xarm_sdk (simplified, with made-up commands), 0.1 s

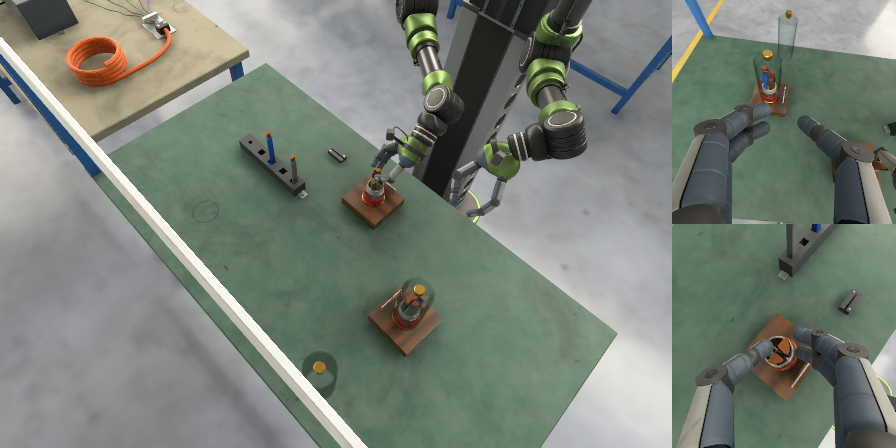R 481 65 146, 42 -45 -79, -73 -69 0, 23, tips 0 -21 145, 12 18 146, -12 20 146. L 502 318 283, 77 2 -64, 4 -100 0, 29, tips 0 24 146, 12 -22 146, -12 -23 146. Base. Camera 1062 469 1039, -37 -35 -86, -72 69 3
right.set_servo_cartesian([480.9, 64.9, 145.8, 179.7, -37.9, -46.5])
right.set_gripper_position(153)
right.move_thumb(0.0, -21.0, 144.7)
right.move_index(11.5, 18.0, 146.1)
right.move_middle(-11.5, 19.6, 146.3)
left.set_servo_cartesian([501.8, 317.7, 282.6, 179.7, -50.1, 2.3])
left.set_gripper_position(197)
left.move_thumb(0.0, 23.9, 145.8)
left.move_index(11.5, -22.3, 146.4)
left.move_middle(-11.5, -22.5, 146.3)
base.move(0.0, 0.0, 0.0)

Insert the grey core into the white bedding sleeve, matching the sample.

right.set_servo_cartesian([480.7, 65.2, 148.3, 179.7, -37.9, -46.5])
right.set_gripper_position(163)
right.move_thumb(0.0, -20.9, 145.6)
right.move_index(11.5, 20.2, 146.1)
right.move_middle(-11.5, 21.3, 146.2)
left.set_servo_cartesian([501.9, 317.6, 282.6, 179.7, -50.0, 2.2])
left.set_gripper_position(196)
left.move_thumb(0.0, 23.9, 145.7)
left.move_index(11.5, -22.9, 146.4)
left.move_middle(-11.5, -22.6, 146.3)
base.move(0.0, 0.1, 0.0)
